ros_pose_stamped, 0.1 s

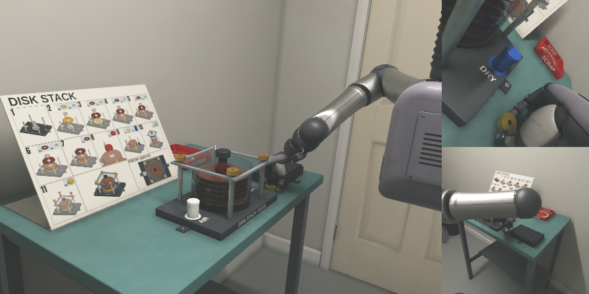R 421 -145 15, 0 1 -100, 100 -3 0, 12, tips 12 21 104, 13 55 105, 5 37 62, -8 34 55. Base. Camera 33 727 388, 52 -81 -27, -83 -55 5
pose: {position: {x: 0.4207, y: -0.1448, z: 0.0147}, orientation: {x: -0.719, y: -0.695, z: -0.002, w: 0.002}}
gripper: {position: 0.0121}
thumb: {thumb_x: 0.0125, thumb_y: 0.0210, thumb_z: 0.1044}
index: {index_x: 0.0125, index_y: 0.0546, index_z: 0.1054}
middle: {middle_x: 0.0052, middle_y: 0.0367, middle_z: 0.0620}
ring: {ring_x: -0.0083, ring_y: 0.0341, ring_z: 0.0550}
base: {forward: 0.0000, left: 0.0000, turn_left: 0.000}

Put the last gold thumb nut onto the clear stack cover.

pose: {position: {x: 0.4207, y: -0.1449, z: 0.0147}, orientation: {x: -0.719, y: -0.695, z: -0.003, w: 0.002}}
gripper: {position: 0.0000}
thumb: {thumb_x: 0.0135, thumb_y: 0.0370, thumb_z: 0.1004}
index: {index_x: 0.0145, index_y: 0.0406, index_z: 0.1014}
middle: {middle_x: 0.0052, middle_y: 0.0366, middle_z: 0.0590}
ring: {ring_x: -0.0083, ring_y: 0.0341, ring_z: 0.0521}
base: {forward: 0.0000, left: -0.0001, turn_left: 0.000}
